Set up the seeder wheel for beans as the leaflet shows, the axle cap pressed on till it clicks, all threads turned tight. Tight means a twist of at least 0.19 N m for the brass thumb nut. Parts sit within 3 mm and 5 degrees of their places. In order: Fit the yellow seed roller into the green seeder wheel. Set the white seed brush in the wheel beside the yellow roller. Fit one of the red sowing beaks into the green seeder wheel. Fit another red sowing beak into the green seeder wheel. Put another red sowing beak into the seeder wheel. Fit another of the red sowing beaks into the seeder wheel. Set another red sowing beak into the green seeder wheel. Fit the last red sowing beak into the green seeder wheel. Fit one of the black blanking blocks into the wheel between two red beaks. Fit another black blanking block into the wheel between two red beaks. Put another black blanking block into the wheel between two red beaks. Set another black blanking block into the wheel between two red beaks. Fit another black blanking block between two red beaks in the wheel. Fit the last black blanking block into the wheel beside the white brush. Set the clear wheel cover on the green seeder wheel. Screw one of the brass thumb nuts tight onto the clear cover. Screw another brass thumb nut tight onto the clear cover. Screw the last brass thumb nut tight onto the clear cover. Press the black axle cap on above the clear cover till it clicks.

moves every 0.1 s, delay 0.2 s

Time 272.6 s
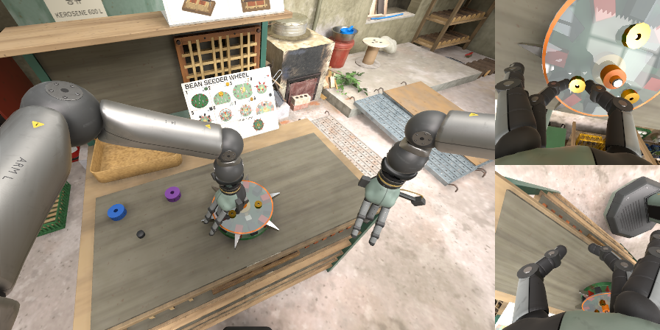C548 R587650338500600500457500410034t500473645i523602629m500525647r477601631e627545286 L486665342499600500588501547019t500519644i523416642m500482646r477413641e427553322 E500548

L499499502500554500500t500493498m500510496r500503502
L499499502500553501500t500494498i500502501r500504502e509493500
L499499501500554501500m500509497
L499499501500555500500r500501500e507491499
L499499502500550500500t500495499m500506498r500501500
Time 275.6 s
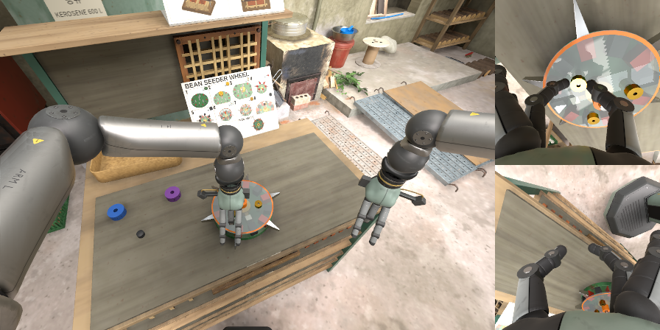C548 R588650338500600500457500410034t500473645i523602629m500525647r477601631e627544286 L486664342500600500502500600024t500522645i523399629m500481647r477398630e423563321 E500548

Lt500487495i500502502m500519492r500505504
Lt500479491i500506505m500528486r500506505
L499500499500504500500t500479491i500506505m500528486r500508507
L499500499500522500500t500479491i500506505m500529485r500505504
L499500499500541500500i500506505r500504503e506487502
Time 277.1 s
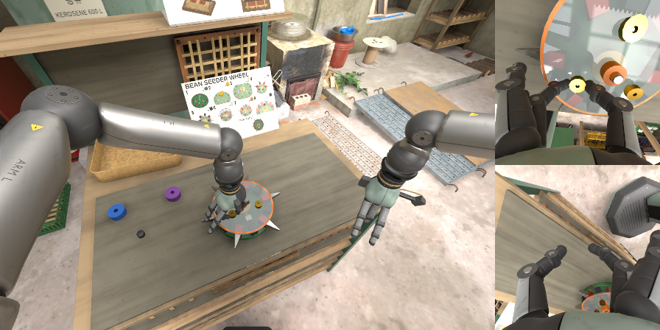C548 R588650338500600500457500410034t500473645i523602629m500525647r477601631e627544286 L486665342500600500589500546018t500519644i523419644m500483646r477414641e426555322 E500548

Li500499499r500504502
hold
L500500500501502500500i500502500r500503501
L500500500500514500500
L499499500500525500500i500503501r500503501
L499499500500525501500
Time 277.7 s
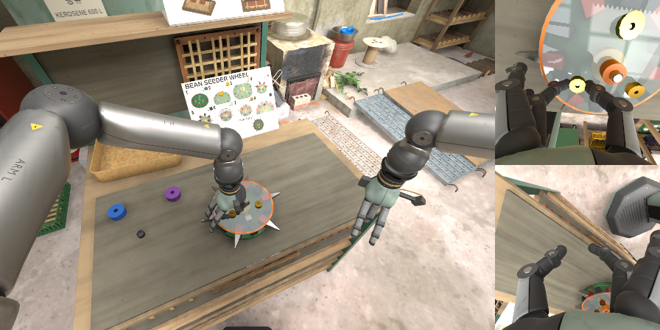C548 R588650338500600500457500410034t500473645i523602629m500525647r477601631e627544286 L486665342500600500591500541018t500519644i523420644m500483646r477420644e426555322 E500548

L500499500500519501500
L500500500500514500500
L500500499500509499500
L499500499500505500500
hold
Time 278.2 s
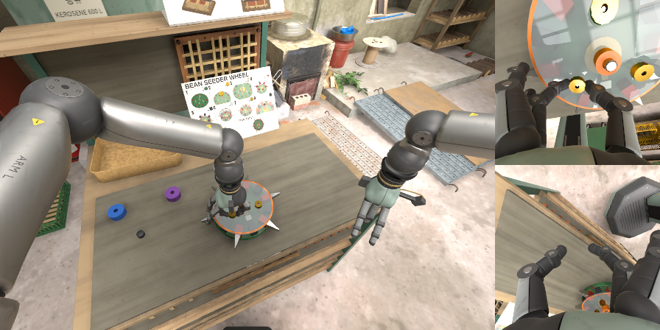C548 R588650338500600500457500410034t500473645i523602629m500525647r477601631e627544286 L486665342500600500600500506018t500518644i523422645m500483646r477422645e427552322 E500548

hold
L500500499500507500500
L500500499500514500500
L500499499500517500500
L500499499500517500500
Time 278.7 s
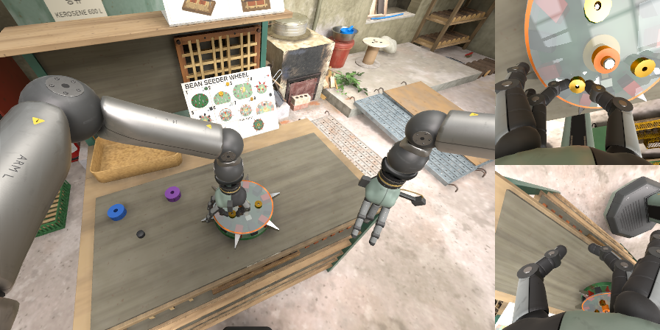C548 R588650338500600500457500410034t500473645i523602629m500525647r477601631e627544286 L486665342499600500600501498018t500519644i523422645m500483646r477422645e428551322 E500548

L500500499500513500500
L499500499500509500500
hold
hold
L499499499501504500500
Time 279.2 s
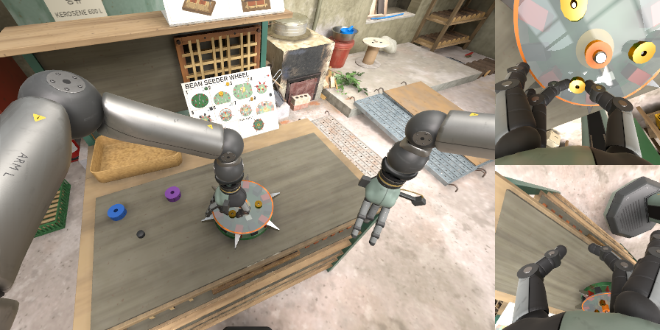C548 R588650338500600500457500410034t500473645i523602629m500525647r477601631e627544286 L486665342499600500597500476018t500519644i523422645m500483646r477422645e429549322 E500548

L499499499501507500500
L500500499500508500500
L500500499500508500500
L499500499500506500500
hold
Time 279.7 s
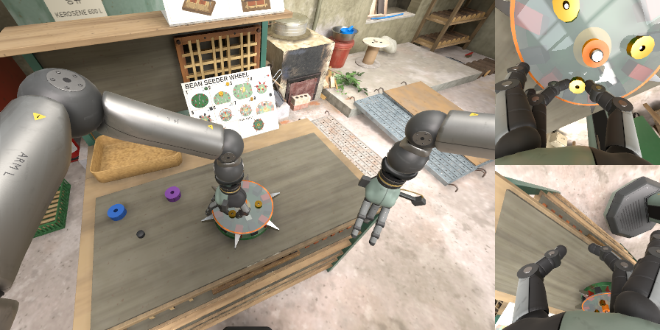C548 R588650338500600500457500410034t500473645i523602629m500525647r477601631e627544286 L486665342499600500595501468018t500519644i523422645m500483646r477422645e429549322 E500548

hold
Lt500486495m500523490
Lt500495498m500508497
Lt500501500m500500501
Lm500499500
Lt500501500
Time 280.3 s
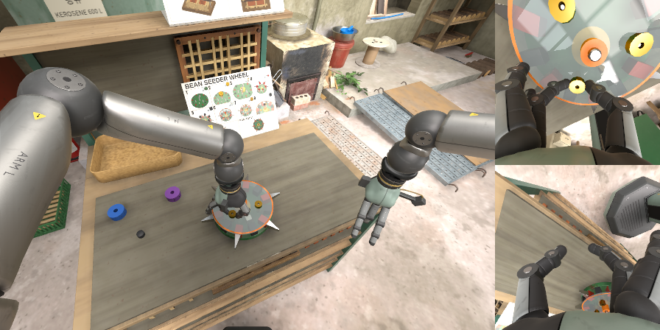C548 R588650338500600500457500410034t500473645i523602629m500525647r477601631e627544286 L486664342499600500594501465021t500520644i523422645m500481647r477422645e430548322 E500548

Lt500501500
Lt500503500m500498500
Lt500505500m500497500
Lt500505500m500496499
Lt500505500
L499498499m500498500
L499490498t500504500m500500501
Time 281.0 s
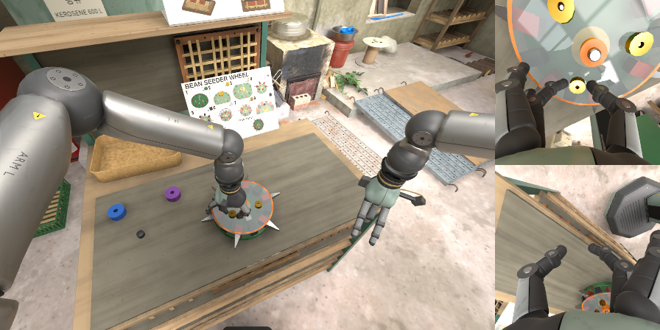C548 R587650338500600500457500410034t500473645i523602629m500525647r477601631e627544286 L486665342499600500594501465029t500523644i523422645m500477646r477422645e430548322 E500548

L496482498500499500500t500502501i500493497m500499501r500493497
L483481497500495499500t500500501i500485492r500486493e484485496
L467484495500490499500i500484490r500486492
L450492493500480500500i500487491r500487491
L440499491500470500500i500489492r500489492
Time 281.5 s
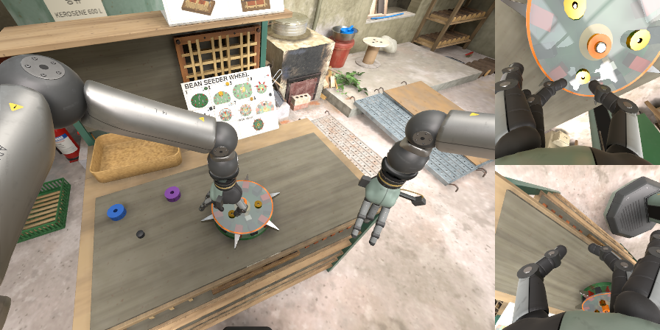C548 R587650338500600500457500410034t500473645i523602629m500525647r477601631e627544285 L479657341500600500596500472034t500527645i523410638m500476647r477410639e421542320 E500548

L436504491500467500500r500491493
L436506490500468500500i500496496e445513477
L437508490500468500500i500498498r500498498e445519472
L437510490500468500500r500498498e450516469
L438511490500468500500r500497497e454515466
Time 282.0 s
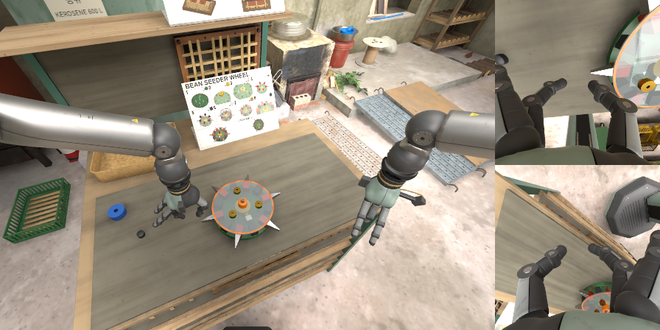C548 R588650338500600500457500410034t500473645i523602629m500525647r477601631e627545285 L450659337500600500597500523033t500526645i523399630m500475647r477399631e398545311 E500548

L438511490500468500500e457518463
L443511491500470500500
L451510492500474501500
L463507494500485501500
L473505496
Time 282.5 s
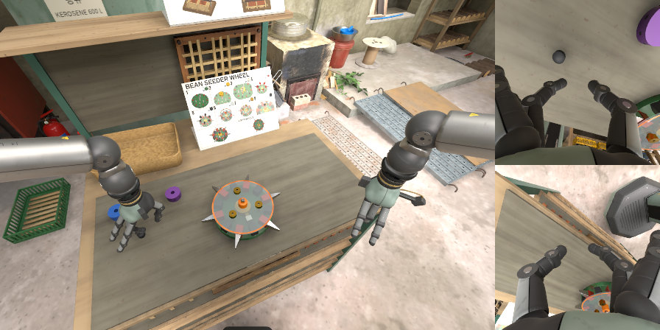C548 R588650338500600500457500410034t500473645i523602629m500525647r477601631e628545286 L418665333500600500568500573033t500526645i523397629m500475647r477400631e373554292 E500548

L486502498500499500500
hold
L501499499
hold
hold
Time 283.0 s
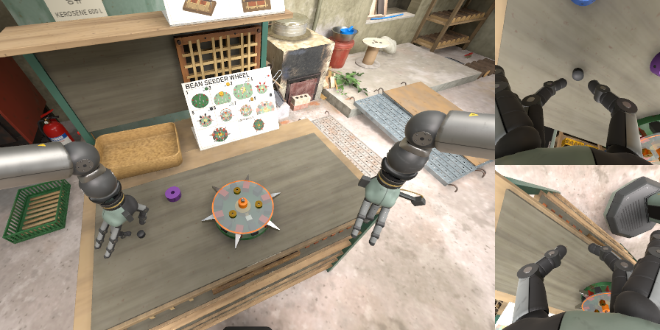C548 R588650338500600500457500410034t500473645i523602629m500525647r477601631e628545286 L408667332500600500561500579033t500526645i523397629m500475647r477400631e368555285 E500548

hold
hold
L501499499
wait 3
L502509498501500500500
L503519497
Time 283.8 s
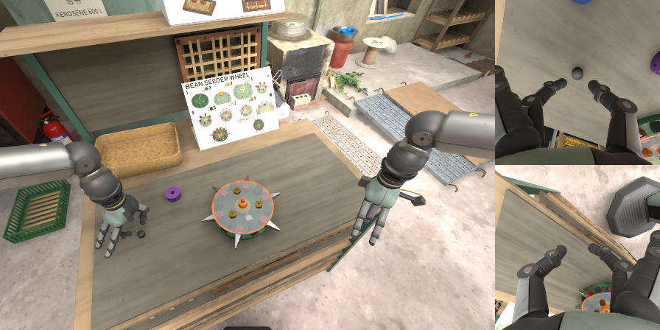C548 R588650338500600500457500410034t500473645i523602629m500525647r477601631e628545286 L409667332500600500561500579033t500526645i523397629m500475647r477400631e368555285 E500548

L502522497
L500518499t500498500m500502500r500498498
L500514499i500501501m500504499
L500509498t500494499i500503503m500509498r500499499
L500504499t500499500i500500501m500501500r500497497
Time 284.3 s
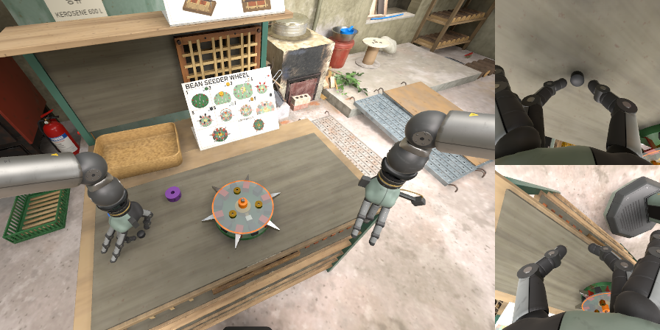C548 R588650338500600500457500410034t500473645i523602629m500525647r477601631e628545286 L409676331500600500561500579033t500526645i523397629m500476647r477400631e369559287 E500548

Lt500496499i500501501m500505499r500498498
Lt500500501i500499499m500497501r500496496
Lt500499501m500500501r500496497
Lt500496501m500503501
hold
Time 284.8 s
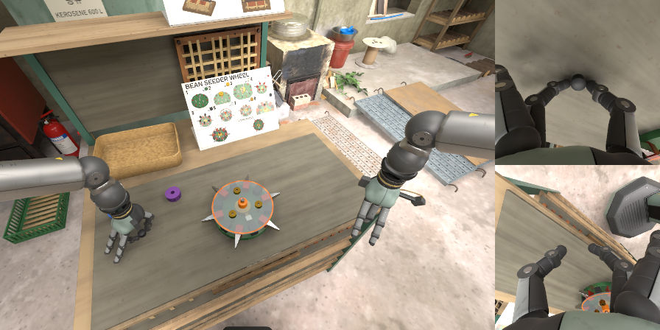C548 R588650338500600500457500410034t500473645i523602629m500525647r477601631e627545286 L410678332500600501561499579024t500523645i523399630m500481646r477401632e369561288 E500548

Lt500495500m500505500
Lt500493499
Lt500494498i500499499m500506498r500501501
Lt500491497i500502502m500512495r500504504
Lt500488496i500505504m500518493r500506505
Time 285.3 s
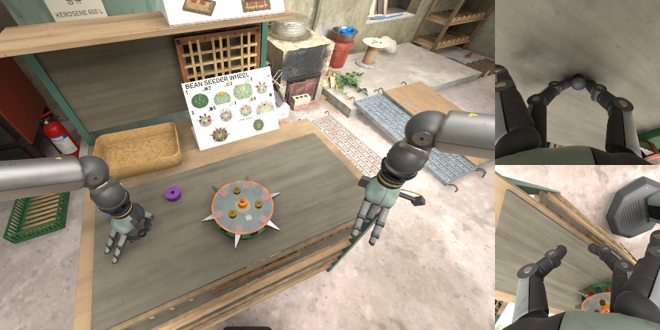C548 R588650338500600500457500410034t500473645i523602629m500525647r477601631e627545286 L410677332500600501561499579021t500521646i523399630m500483647r477397629e369561288 E500548

Lt500488496i500508506r500507506
Li500507505m500516494r500508506
Li500507505m500515494r500505504
Li500507504r500504503
Li500507504r500504502
